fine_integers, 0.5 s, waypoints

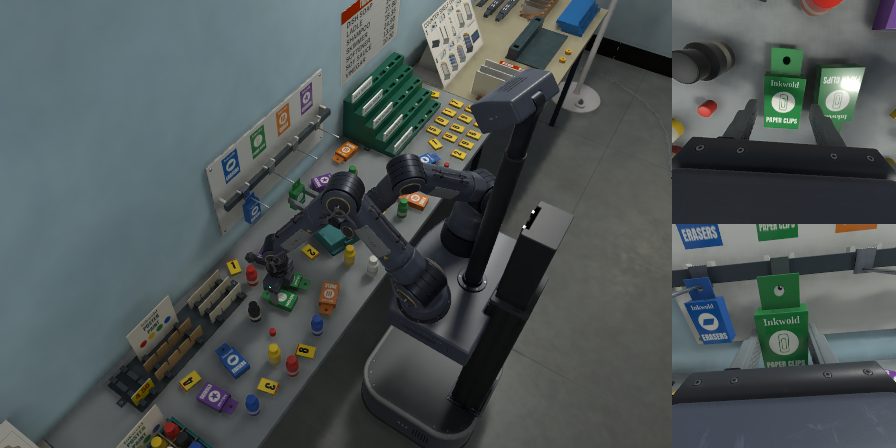R 583 66 184, 100 0 0, 0 -100 0, 53. L 458 332 58, 0 0 -100, 18 -98 0, 64. Base. Camera -203 1014 1533, 35 -53 -77, -83 -56 0
58257,6640,18436,22196,-44,22208,5286,45797,33228,5755,31263,2795,59,6388,0,0,0

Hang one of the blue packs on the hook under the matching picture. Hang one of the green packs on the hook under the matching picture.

60786,6610,18548,22181,-51,22216,5044,45660,33225,2965,31323,2955,65,6388,-8,-5,-1
